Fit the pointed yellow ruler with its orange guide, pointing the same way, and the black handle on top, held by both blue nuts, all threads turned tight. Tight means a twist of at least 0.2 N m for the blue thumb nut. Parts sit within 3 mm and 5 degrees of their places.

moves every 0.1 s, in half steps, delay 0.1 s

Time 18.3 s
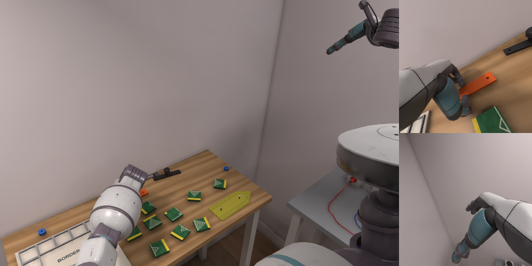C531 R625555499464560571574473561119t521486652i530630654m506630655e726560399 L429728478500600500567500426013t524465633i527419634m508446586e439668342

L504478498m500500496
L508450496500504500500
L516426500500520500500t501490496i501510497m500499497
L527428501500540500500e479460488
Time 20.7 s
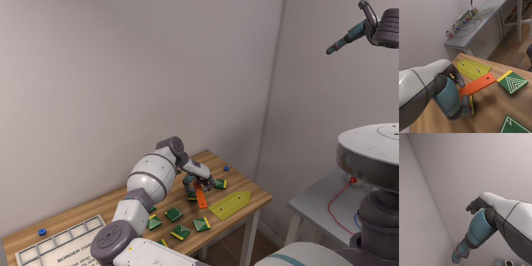C531 R625555499464560571574473561119t521486652i530630654m506630655e726560399 L508712478500600501401500486014t524466633i526419635m508444579e454662371

L586500502497564500500e569488578
L586500502497562500500e572486573
L586500502497562500500e578486572
L586502502497562500500e580484569
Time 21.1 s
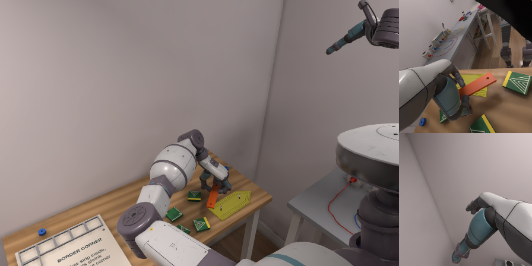C531 R625555499464560571574473561119t521486652i530630654m506630655e726560399 L525712478500600500405500531014t524466633i526419635m508444579e467660386

L583504502500564500500e584484564
L574510500500560500500e578474559
L553520501499544502500e556470545
L528528500499526502500e536484526
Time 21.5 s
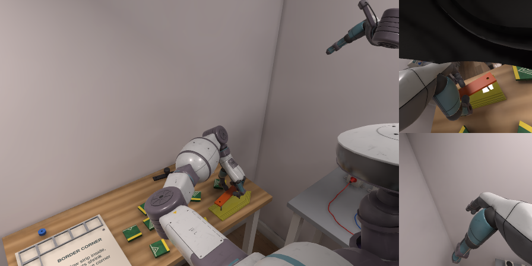C531 R625555499464560571574473561119t521486652i530630654m506630655e726559399 L542713478501600500428500569014t524466633i526419635m508444579e483657399

L511526499e518500509
L502514501e508502503
L500510500500500500500
hold
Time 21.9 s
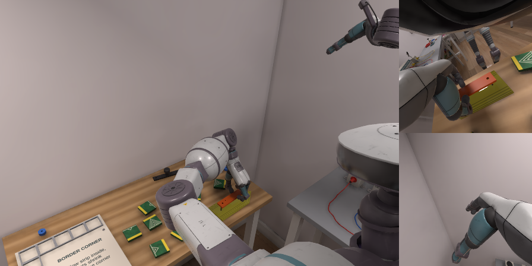C531 R625555499464560571574473561119t521486652i530630654m506630655e726560399 L546718478500600500436500577014t524466633i526419635m508444579e488655402

hold
L500500500
hold
hold
